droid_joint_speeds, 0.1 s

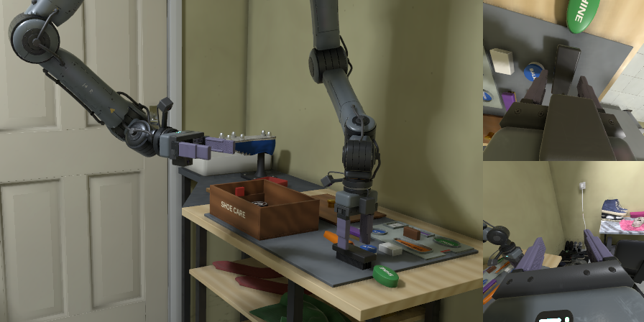R joints -17 40 -81 95 69 26 -151, 211 -130 302, 91 42 0, 42 -91 0, 76. L joints -14 16 -21 81 -20 -60 45, 264 215 63, 0 0 -100, 5 -100 0, 61. Torso joints 772. Base. Camera 1313 -727 528, -84 50 -20, 51 86 2

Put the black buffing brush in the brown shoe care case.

[0.00, 0.00, 0.00, 0.00, 0.00, 0.00, 0.00, 0.19, 0.14, -0.04, -0.11, -0.34, 0.12, 0.20, -0.07, 0.35, 0.000, 0.000, 0.000, 0.00]
